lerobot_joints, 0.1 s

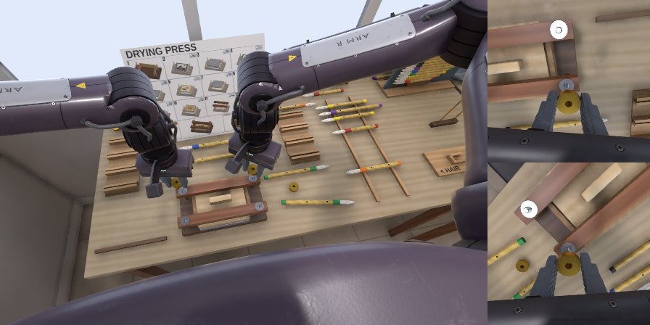R joints 102 29 -116 111 -67 2 -152, 413 -98 915, 0 0 -100, 61 79 0, 29. L joints 97 30 -111 111 -72 0 157, 415 99 916, 1 0 -100, 21 98 0, 28. Torso joints 761. Base. Head -12 59. Camera 122 -13 1456, 50 -10 -86, -20 -98 0
{"right_j1.pos": 102.2, "right_j2.pos": 28.8, "right_j3.pos": -116.5, "right_j4.pos": 111.3, "right_j5.pos": -66.9, "right_j6.pos": 2.5, "right_j7.pos": -151.7, "right_grip.pos": 27, "left_j1.pos": 97.4, "left_j2.pos": 30.5, "left_j3.pos": -110.7, "left_j4.pos": 110.5, "left_j5.pos": -71.9, "left_j6.pos": -0.4, "left_j7.pos": 156.6, "left_grip.pos": 26, "t1.pos": 761.3, "forward.pos": 0.0, "left.pos": 0.0, "turn_left.pos": 0.0, "pan.pos": -11.6, "tilt.pos": 59.0}

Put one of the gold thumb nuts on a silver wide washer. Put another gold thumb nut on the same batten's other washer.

{"right_j1.pos": 100.1, "right_j2.pos": 28.1, "right_j3.pos": -117.6, "right_j4.pos": 110.0, "right_j5.pos": -65.3, "right_j6.pos": 0.5, "right_j7.pos": -152.4, "right_grip.pos": 0, "left_j1.pos": 95.3, "left_j2.pos": 30.0, "left_j3.pos": -111.7, "left_j4.pos": 109.2, "left_j5.pos": -70.3, "left_j6.pos": -2.4, "left_j7.pos": 155.6, "left_grip.pos": 0, "t1.pos": 761.3, "forward.pos": -0.1, "left.pos": -0.2, "turn_left.pos": 0.0, "pan.pos": -11.4, "tilt.pos": 58.8}
